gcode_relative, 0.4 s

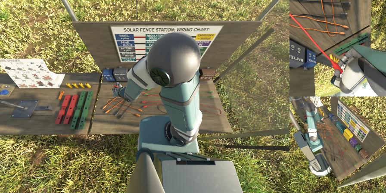R 382 386 315, 89 44 -12, -37 53 -76, 0, tips 17 37 104, 18 59 107, 6 45 62. Base. Head 0 64. Camera 2 173 899, 44 0 -90, 0 -100 0

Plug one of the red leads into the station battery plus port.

G91 G1 X-71.5 Y74.3 Z36.1 A-0.1 B-17.0 C17.8 S0.0
